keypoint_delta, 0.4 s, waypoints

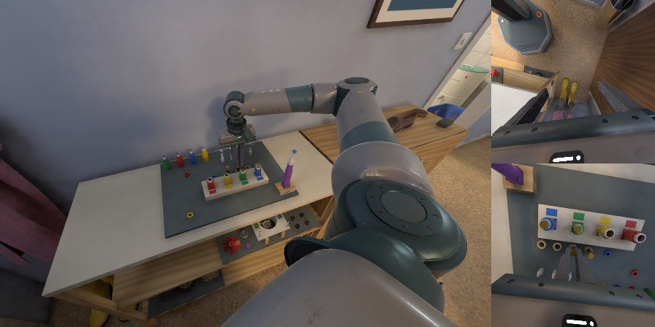R -30 536 550, 0 100 0, -94 0 -34, 13. L -634 341 -116, 0 100 0, -72 0 -70, 128. Base. Head -44 44. Camera 598, 0 70 72, 100 0 0

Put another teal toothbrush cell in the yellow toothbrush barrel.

R497472494487500495512500503 L500500500 B500500500
